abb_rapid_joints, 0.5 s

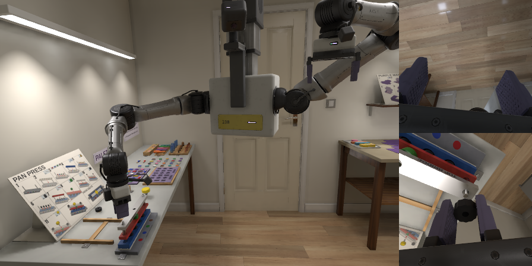R joints 84 43 -107 86 87 -68 -105, 570 -282 934, 0 0 -100, 52 85 0, 29. L joints -3 126 29 120 133 -90 40, 342 336 1347, 0 0 -100, 0 -100 0, 94. Torso joints 570. Base. Camera 1069 288 1333, -88 -44 -19, -44 90 -5
T_ROB_R: MoveAbsJ [84.0,43.2,-107.3,85.9,86.7,-68.3,-104.7], vmax, fine, tool0;
T_ROB_R: g_MoveTo 28.8;
T_ROB_L: MoveAbsJ [-2.8,125.8,28.5,120.0,132.6,-90.3,40.5], vmax, fine, tool0;
T_ROB_L: g_MoveTo 94.0;
Set_torso [570.1];
Set_base [0.0,0.0,0.0];

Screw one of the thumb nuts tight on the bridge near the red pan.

T_ROB_R: MoveAbsJ [82.4,42.3,-108.1,84.1,86.3,-66.2,-124.0], vmax, fine, tool0;
T_ROB_R: g_MoveTo 20.9;
T_ROB_L: MoveAbsJ [-3.0,125.5,28.3,120.5,132.2,-89.9,40.7], vmax, fine, tool0;
Set_torso [574.3];
